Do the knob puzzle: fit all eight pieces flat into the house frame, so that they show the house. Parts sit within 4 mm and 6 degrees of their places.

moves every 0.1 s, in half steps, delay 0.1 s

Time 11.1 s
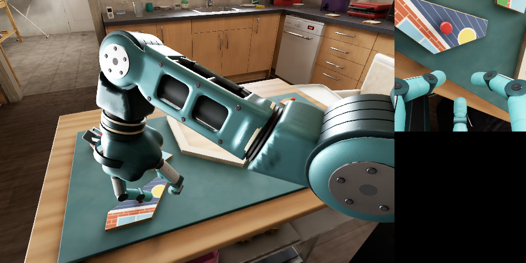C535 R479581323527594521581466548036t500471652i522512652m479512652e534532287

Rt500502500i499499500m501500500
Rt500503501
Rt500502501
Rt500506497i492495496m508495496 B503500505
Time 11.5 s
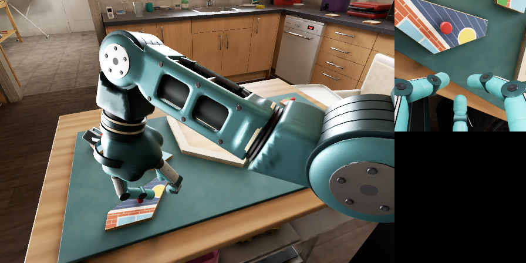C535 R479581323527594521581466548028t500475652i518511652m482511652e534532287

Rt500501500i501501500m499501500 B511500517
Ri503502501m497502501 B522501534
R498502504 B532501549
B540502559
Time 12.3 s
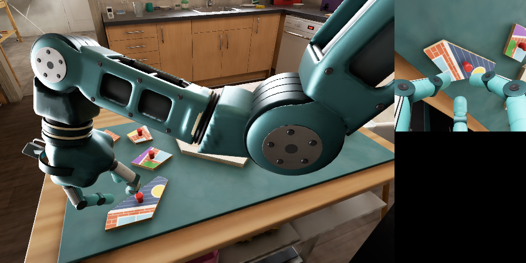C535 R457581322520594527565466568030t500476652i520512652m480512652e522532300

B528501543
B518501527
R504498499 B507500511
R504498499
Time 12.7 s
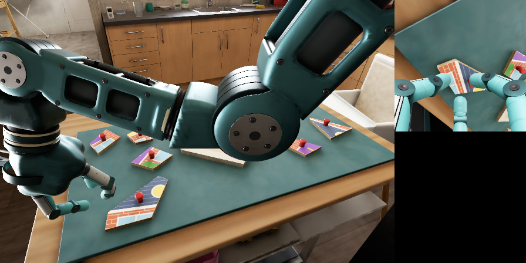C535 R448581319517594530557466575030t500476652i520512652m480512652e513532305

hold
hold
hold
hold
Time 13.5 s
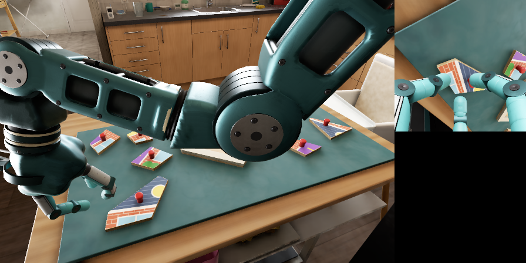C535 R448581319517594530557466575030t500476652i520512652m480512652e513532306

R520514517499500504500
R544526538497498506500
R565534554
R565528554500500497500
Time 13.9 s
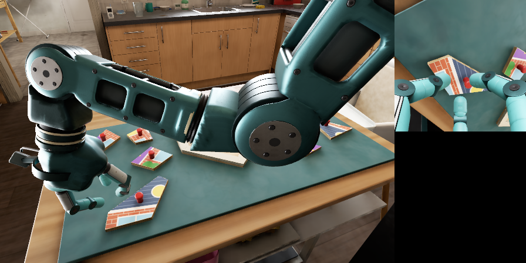C535 R455585324514595529558469576030t500476652i520512652m480512652e519535307

R552514544503502494500
R530506524503500494500
R511502509
hold
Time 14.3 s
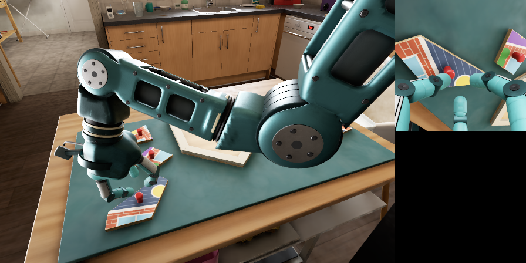C535 R465588332516594529557467575030t500476652i520512652m480512652e527538308

hold
R499502499
R499504496500502500500
R499510493
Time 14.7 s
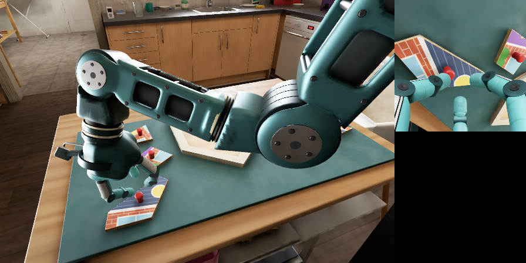C535 R465588332517594530557466575030t500476652i520512652m480512652e527537308

R497516492
R497522494501500499500
R499526496t500502500i498499500m502499500
R499526499t500505500i497498500m504498500
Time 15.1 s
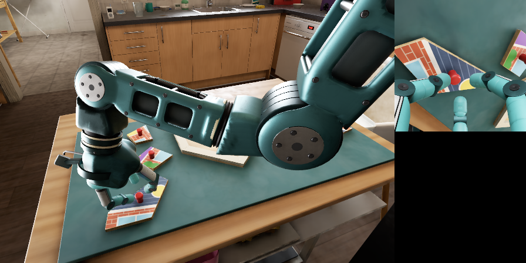C535 R464592331518594530557465574030t500476652i520512652m480512652e527538308

R500524500
R501518501t500505500i496498500m504498500
R500510500t500504500i496498500m504498500
R500504500t500504500m504498500
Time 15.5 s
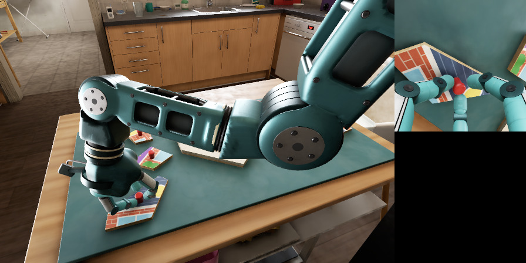C535 R464597331518594530557465574020t500482652i516509652m484509652e527538307

Rt500505500i496498500m504498500
Rt500500501i496498500m499500500
Rt500499500i496498500
R500496500t500504498i496498498m506497497
R503488500500498503500t500509496i492496495m511494495
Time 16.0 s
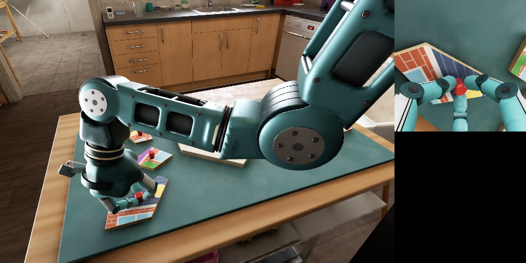C535 R464597331517594530557465575015t500485653i513508653m485509653e527538308

R510470507503486506500i494496496m509494496
R521456516506470511500i492495495m509494495
R537450526511452517500t500508496
R548452534517438517500t500509496i491495495m511493495
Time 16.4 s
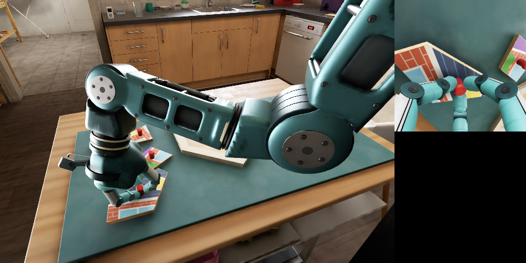C535 R466591332509594533550467580012t500486652i512507652m487508652e532539307

R551468537523430514500t500510495i490494494m512493494
R551484540525428511500t500511495i489493494m513492493
R549494541527430504500t500511494i489493493m513492492
R549500541530434499500m513492492
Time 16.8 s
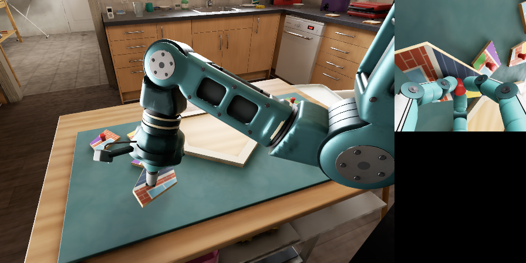C535 R476584341478587544511457590012t500486652i512507652m487508652e548541302

R549502541528436494500m513492493
R549500541528436492500
R548500543527436487500
R548500543526438483500
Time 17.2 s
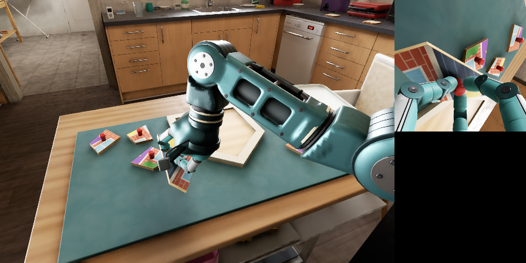C535 R486583350457578545468440573011t500486652i512507651m487508652e556541297

R546500541524440479500
R546500541523440477500i490493494m513491493
R546500544520440477500i490493494m513491493
R545498545518438476500i490493494m513491492
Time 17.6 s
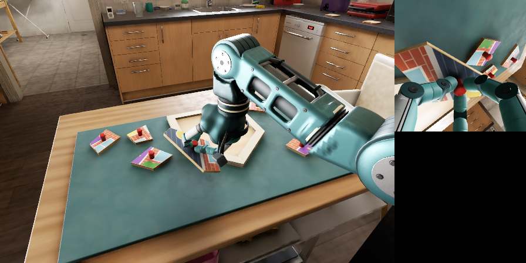C535 R497583359449578537432437539011t500486652i512507651m487508652e556541295

R545498545516438473500i490493494m513491492
R546498544513436470500i490493494m513491492
R545498543510434470500t500510495i490493494m513491492
R544498544507432470500i490493494m513491492
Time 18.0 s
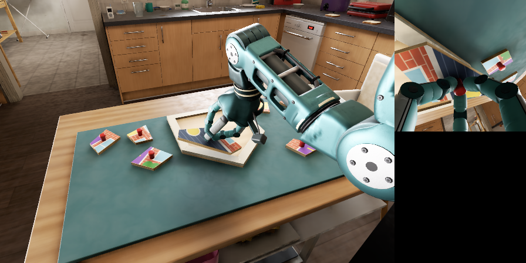C535 R508583368450584521413450494011t500486652i512507651m487508652e552542299

R544498544502430470500i490492494m513491493
R545500545496428470500t500511495i490492494m512491493
R545504545489428474500i490492494m512491493
R544510544485428476500i490492494m513490492
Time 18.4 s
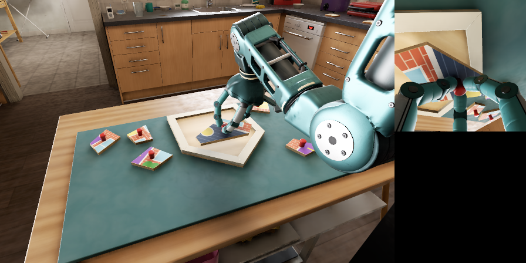C535 R518583377464593499420469448012t500486652i512507651m487508652e548541310

R539516540482432482500i490492494m513490492
R534518531482444487500i490492494m513490492
R523512520487464493500i490492494m512490492
R511506509493480496500i490492494m512490492
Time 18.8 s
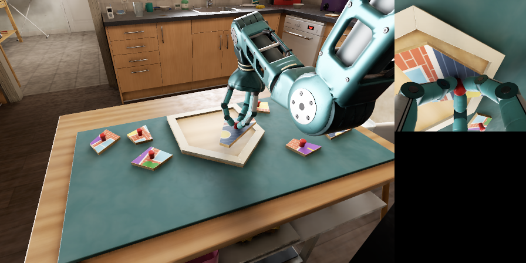C535 R527587386484595473450468420012t500486652i512507651m487508652e545538325

R504502501t500509496i492493496m510491494
Rt500508496i495494496m508492495
R500500500i494494496m508492495
Ri494494496m508492495
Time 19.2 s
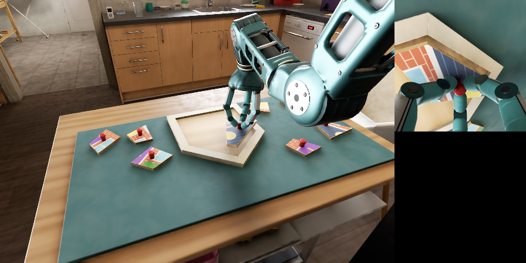C535 R529587387489594468456467416012t500486652i512507652m487508652e545537327

Ri494494496m508492495
R501504501500498503500i494494496m508492495
R503508500500496506500i494494496m508492495
R503512500500498506500i495494496m508492495
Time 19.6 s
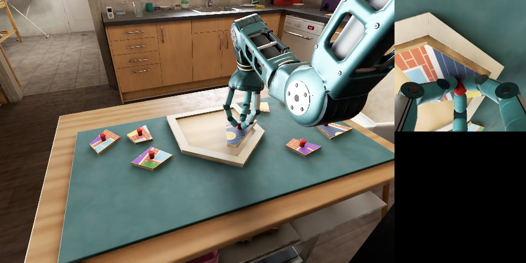C535 R529588387488594468457466416012t500486652i512507652m487508652e545537327

R503516500499498504500i495494496m508492495
R501518501500498503500i495494497m508492495
R500518500i495494497m508492495
R500518500i495494497m508492495
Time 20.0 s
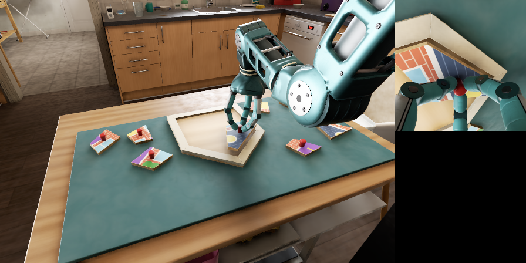C535 R529591387486594468460465416012t500486652i512507651m487508652e546537327

R500514500i494494497m508492495
R503510497i495494497m508492495
R504508496t500506497i496495497m506494496
R506508497t500502499i499498499m502498499
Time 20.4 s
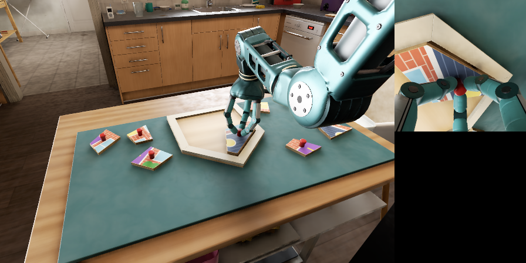C535 R529594387486594468460465415012t500486652i512507652m487508652e546537326

R504506499t500499500i501500500m501500500
Rt500498500i502501500m500500499
Rt500497500i502501500m500500499
Rt500496501i503501500m499500499
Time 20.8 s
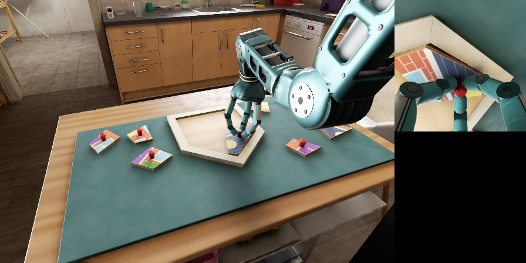C535 R530595387485594468460465415015t500486651i513508652m484509653e546537326

R501504499i501501500
Rt500495502
Rt500496502i499500501
Ri497499501
hold
Ri496498500
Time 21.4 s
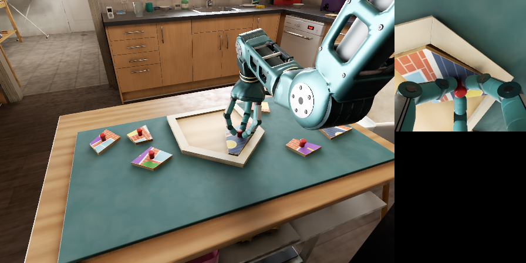C535 R530595387485594468460465415017t500486651i514508652m483510652e546537326

Ri495497500
Rt500497502i499500500
Rt500501500i495497497m505497498
Rt500505498i490494493m511494495
Rt500508496i486492491m514492493
Ri488493492
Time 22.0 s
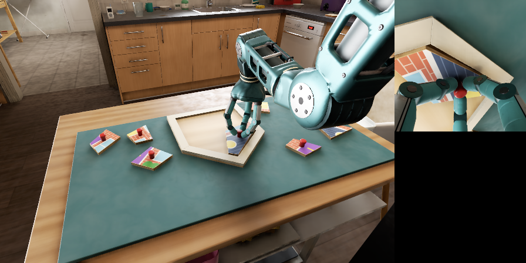C535 R530595387486594468460465415013t500487651i511506652m484509652e546537326

Rt500506497i488493493
R499498501500504500500
R497498503501506501500
R497500503501504504500t500504498i491495495m510493495
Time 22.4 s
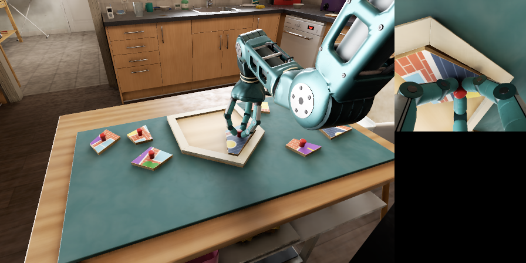C535 R530595387485594469458465416011t500488650i510506652m484509652e546537326

R499502501500502508500t500503499i493496496m508495496
R501502501500502508500m508495496
R503502500500500508500t500502499i494497497m506496497
R503502500t500501499i498499499m502499499
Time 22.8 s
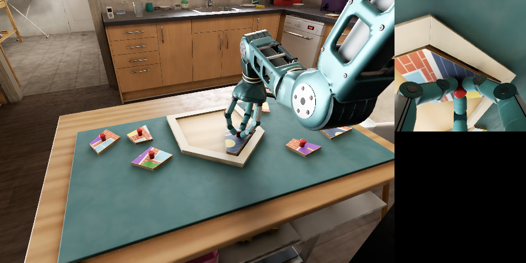C535 R530596387479593469459463417012t500487651i511506652m484509652e547538325

R503502500500500503500t500500499i501500500m499500500
Rt500499500
Rt500498500i501501500m499501500
Rt500499500
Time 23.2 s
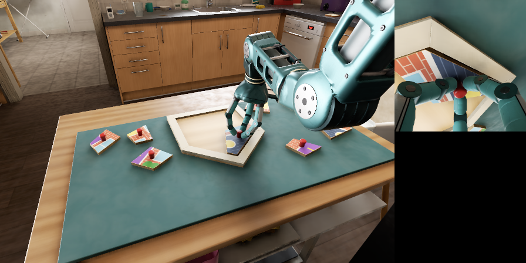C535 R530596387477592469460462417016t500486650i512507652m482510652e548538325

Rt500499500
Rt500498502i498499500m502499500
Rt500500502i496498500m504498500
Rt500501502
Rt500502501i500500499m499500500
Rt500500499i496498498m504498498
Rt500504498i490495495m510494495
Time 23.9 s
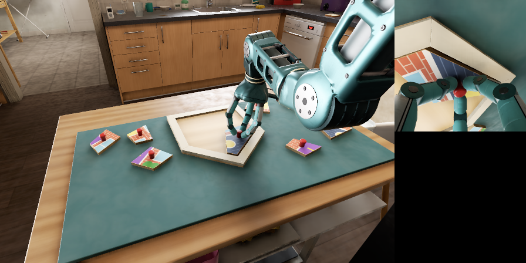C535 R530596387477592469460462417014t500487652i512507653m483510653e548538325

Rt500507496i486492492m515492492
Ri488493494m512493494
Rt500504498i491495495m510495495
Rt500504498
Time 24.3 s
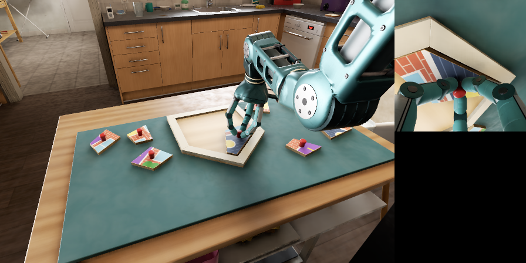C535 R530596387477592469460462417012t500487651i510506652m484509652e548538325

hold
R500500497
R501500496
R503500494
R503500494t500504499i493496497m507496497
Rt500501499i498499499m503499499
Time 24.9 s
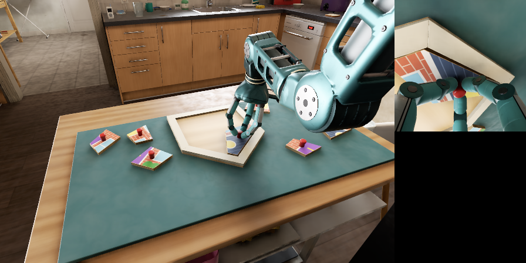C535 R530596386477592469460462417012t500487651i510506652m484509652e548538324

R500502497t500499500i501500500m499500500
Ri501501500
Rt500498500i502501500m499501500
Rt500497500
Rm499501499
Rt500497501
Rt500497501m501500500
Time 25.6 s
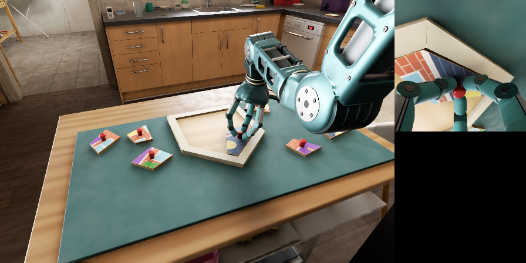C535 R530596386477592469460462417017t500485650i512507652m482510652e548538324

Rm502499500
Rt500497501
Rt500496502
hold
Rt500494503i498499500m502499501
Rt500495502i496497500m503498500
Rm504498500
Ri495497500m500500499
Rt500499501i497498498m504498498
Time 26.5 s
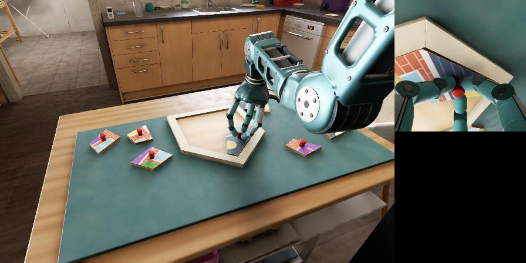C535 R530596385477592469460462417014t500484651i510506653m484509653e548538324

Rt500503499i492495494m509495495
Rt500507497i487492491m514492493
Rt500507497m514491492
Rm514492493
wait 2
R501498501
R500496500
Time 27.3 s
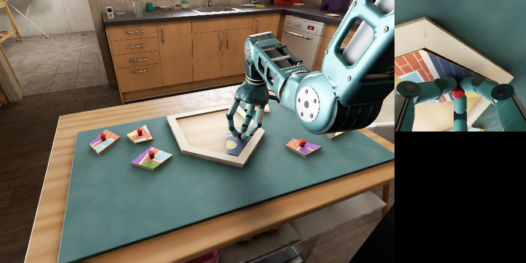C535 R530596385477592469460462417011t500486650i509505652m485509652e548538324

R501498499
R501500496t500505498i491495494m510494495
R501502496t500502499i497498498m503498498
Rt500499500i501500500m499500500
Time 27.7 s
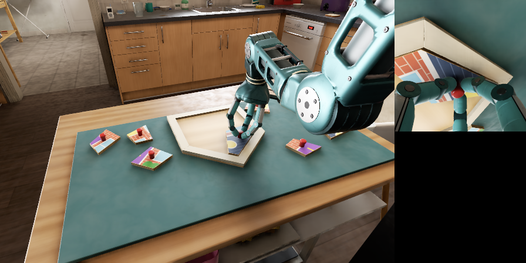C535 R531596385477592469460462417011t500485650i509505652m485509652e548538323

R500502500i501501500
Rt500498500m499501500
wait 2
R500496500t500497501i501501500
R500488500t500495501i502501500m498501500
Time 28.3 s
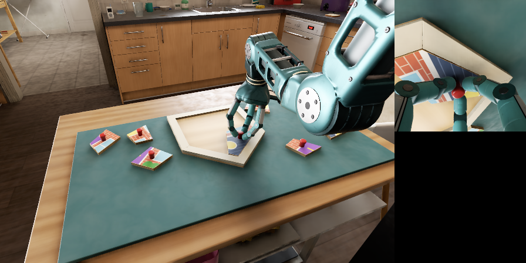C535 R531596385477592469460462417015t500484650i511506652m483510652e548538323

R501474501t500493501i508504500m497502500
R503464506506500500500t500496501i509505500
R510466521518502496500
R522474543535504490500t500500501
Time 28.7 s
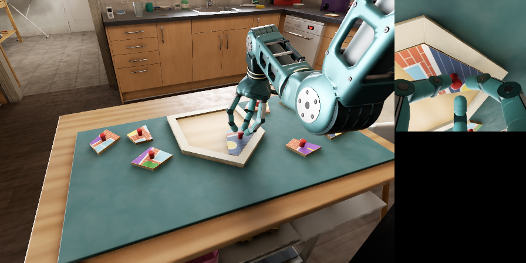C535 R531591386477593471460464416026t500477651i516509652m480511652e548538323

R536486574551504486500t500500501
R548496599558504485500
R556500613555504488500
R559502619547504493500
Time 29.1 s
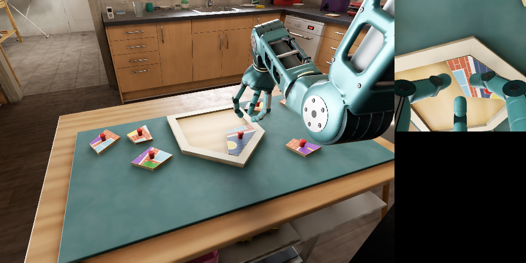C535 R539588402486599505455498411030t500477652i520512652m480512652e549539319

R559502622534504500500
R555502615521502507500
R545502591507500510500
R532504564500498511500
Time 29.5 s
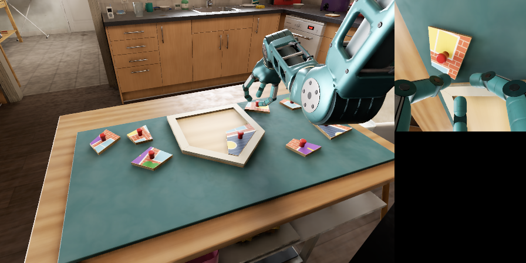C535 R551588428487595530453520414030t500477653i520512652m480512652e552536329

R517502534499498507500
R507500510
hold
hold
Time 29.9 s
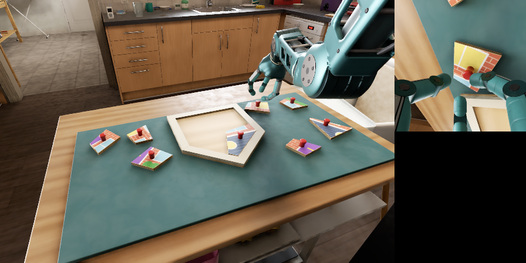C535 R555588437481594529453517413030t500477653i520512652m480512652e554532339

hold
hold
R499508499499500501500
R497516497
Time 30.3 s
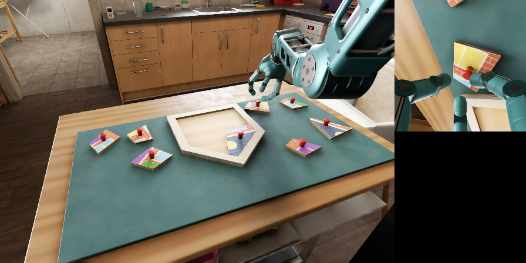C535 R555588437481594529453518413030t500477653i520512652m480512652e554532339

R496524496
R496530496t500503500i498499500m502499500
R497530497t500505500i496498500m504498500
R500524500t500505500m504498500
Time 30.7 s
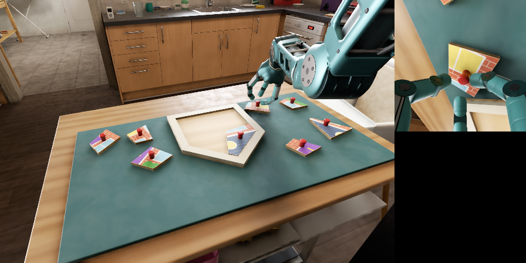C535 R555593436481594528453517413029t500478653i520511652m480512652e554532339

R500516500t500505500i496498500m504497500
R500510500t500505500i496498500m504497500
Rt500505500i496498500m504497500
Rt500499500i496498500m505497500
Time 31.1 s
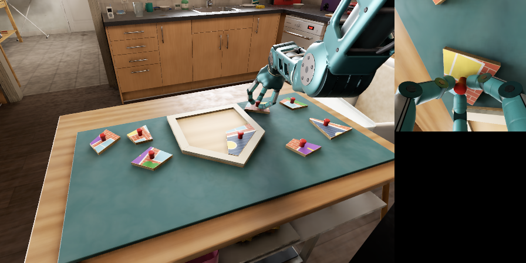C535 R554597436481594529453517413017t500484653i515509652m485509653e554532340

Ri501500500m505497500
Rt500506497i495497497m505497497
R500498500t500511496i490494495m509495494
R500490500i490494495m509495494
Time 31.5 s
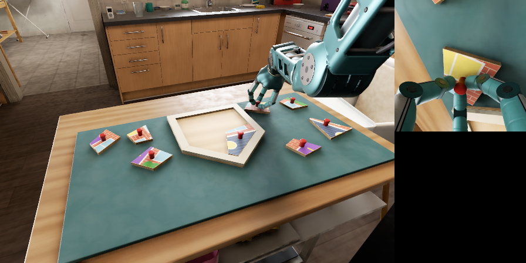C535 R554597436481594528453517413013t500485652i514508652m488507653e554532340

R494470494500504500500i490494495
R482456487500508500500
R452454469500520500500m509495495
R422460447500534500500i489494494
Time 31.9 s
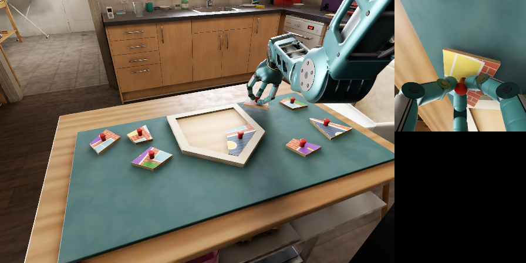C535 R552590434482594529449517416012t500486653i514508652m488507652e553533337

R400474430499544499500t500510495i488493493m511494494
R389488422499550499500t500511494i486493492m512494493
R384496420500554500500t500512494i486493492m513493493
R383498422500554500500i486493492m513494492
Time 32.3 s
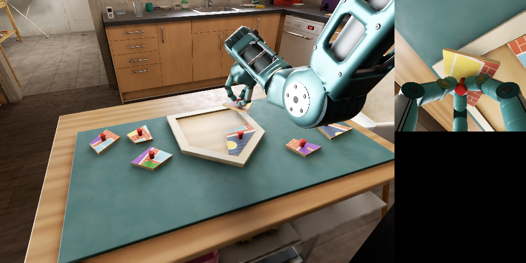C535 R530586418494594534424517438012t500486652i513508652m488507652e544537327

R382502420499554501500i486493492m513494493
R383504422499552501500i486493492m512494493
R394510427497546500500
R411512439497538500500i485493492m512494493
